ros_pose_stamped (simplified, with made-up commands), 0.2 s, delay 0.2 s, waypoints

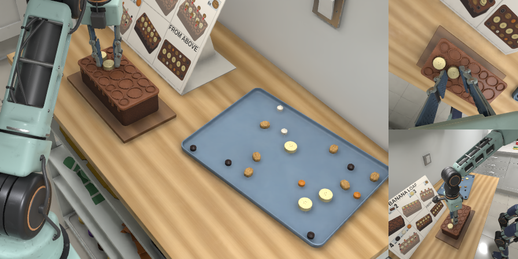R 451 451 109, 0 0 -100, 78 -63 0, 34. Base. Camera -61 -625 1066, 41 56 -72, 81 -59 0
pose: {position: {x: 0.4509, y: 0.4508, z: 0.1093}, orientation: {x: 0.903, y: 0.430, z: 0.001, w: 0.002}}
gripper: {position: 0.0340}
base: {forward: 0.0000, left: 0.0000, turn_left: 0.000}

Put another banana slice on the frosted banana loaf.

pose: {position: {x: 0.4637, y: 0.4258, z: 0.1430}, orientation: {x: 0.904, y: 0.427, z: 0.000, w: -0.001}}
gripper: {position: 0.0410}
base: {forward: -0.0001, left: 0.0007, turn_left: 0.000}
